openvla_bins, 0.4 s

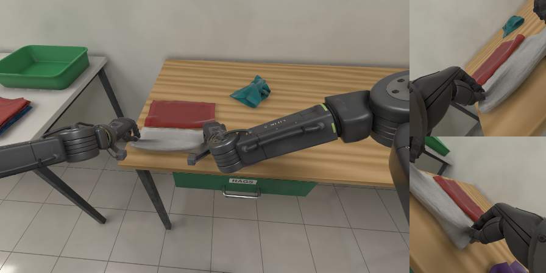R 10 14 599, -6 39 92, -16 -91 37, 1, tips 14 31 105, 18 44 106, 7 45 106, -10 38 102, -23 40 92. L -223 2 610, 9 40 91, -26 89 -36, 0, tips 13 -34 105, 18 -45 106, 6 -45 106, -10 -38 102, -23 -40 92. Base. Head 4 48. Camera 1313, 0 -67 -75

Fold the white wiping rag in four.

126 151 125 134 128 128 1 128 128 128 128 128 128 128 128 128 128 128 128 128 128 128 127 150 126 136 129 127 0 128 128 128 128 128 128 128 128 128 128 128 128 128 128 128 128 128 128 128 128
